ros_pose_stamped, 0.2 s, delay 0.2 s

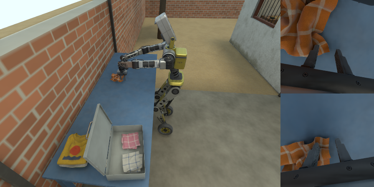R 572 -66 26, 0 0 -100, -100 -7 0, 40. L 557 61 27, 0 0 -100, -100 -7 0, 40. Base. Camera 76 1432 1013, 15 -75 -65, -98 -18 -1
right_pose: {position: {x: 0.5725, y: -0.0658, z: 0.0265}, orientation: {x: -0.731, y: 0.683, z: 0.003, w: 0.000}}
right_gripper: {position: 0.0397}
left_pose: {position: {x: 0.5567, y: 0.0611, z: 0.0266}, orientation: {x: 0.730, y: -0.684, z: 0.000, w: 0.003}}
left_gripper: {position: 0.0399}
base: {forward: 0.0000, left: 0.0000, turn_left: 0.000}

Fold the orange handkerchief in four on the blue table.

right_pose: {position: {x: 0.5727, y: -0.0660, z: 0.0127}, orientation: {x: -0.730, y: 0.683, z: -0.001, w: -0.001}}
left_pose: {position: {x: 0.5571, y: 0.0611, z: 0.0120}, orientation: {x: 0.730, y: -0.683, z: 0.000, w: 0.002}}
base: {forward: -0.0002, left: 0.0000, turn_left: 0.000}
